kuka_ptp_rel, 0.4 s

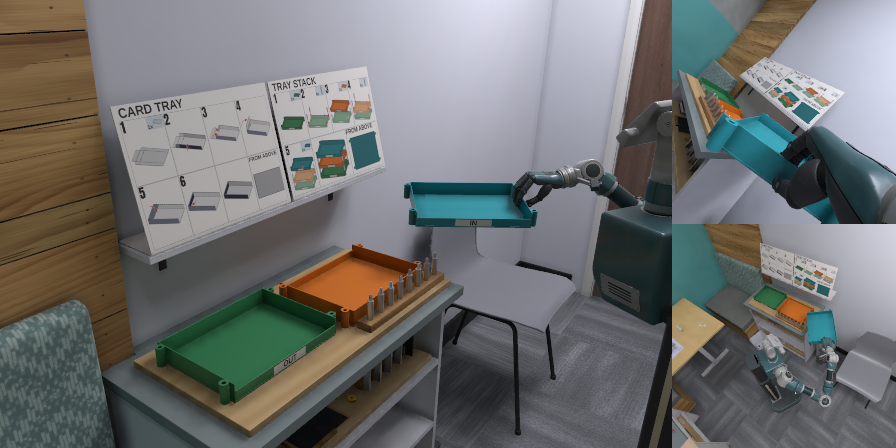R joints 49 46 -30 115 99 -54 -23, 503 -22 986, 22 59 -78, 25 74 63, 4, tips 15 33 124, 22 55 125, 5 49 123, -12 48 122, -28 54 109. Torso joints 541. Base. Camera -748 1186 1566, 84 -41 -36, -43 -90 0

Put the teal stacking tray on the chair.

PTP_REL {A1 -0.41, A2 0.07, A3 0.40, A4 -0.70, A5 0.82, A6 -0.18, A7 -1.03}
GRIP(0.0)
SET_thumb({thumb_x 1.2, thumb_y 0.8, thumb_z 0.9})
SET_base({forward 24.2, left -19.5, turn_left -1.78})
